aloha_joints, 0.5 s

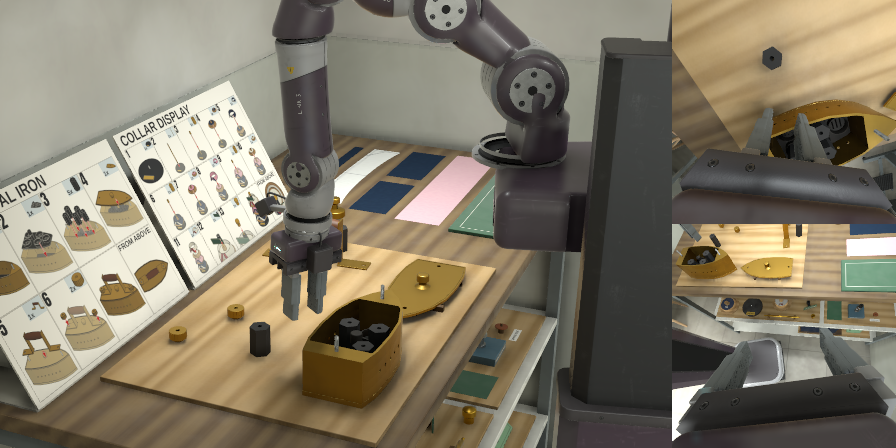R joints 9 29 15 125 70 46 16, 352 -80 262, -1 68 -73, 100 1 -1, 94. L joints 101 48 13 122 -29 -8 151, 17 490 111, 5 6 -100, 68 -73 -1, 32. Torso joints 833. Base. Camera -1384 241 818, 92 13 -37, 14 -99 1
[1.762, 0.839, 0.235, 2.133, -0.505, -0.133, 2.630, 0.34, 0.154, 0.506, 0.258, 2.187, 1.215, 0.799, 0.272, 1.00, 0.833, 0.000, 0.000, 0.000]

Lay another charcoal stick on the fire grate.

[1.687, 0.605, 0.670, 1.787, -0.778, -0.090, 3.034, 0.34, 0.155, 0.607, 0.048, 2.307, 1.223, 0.797, 0.258, 1.00, 0.828, 0.000, 0.000, 0.000]
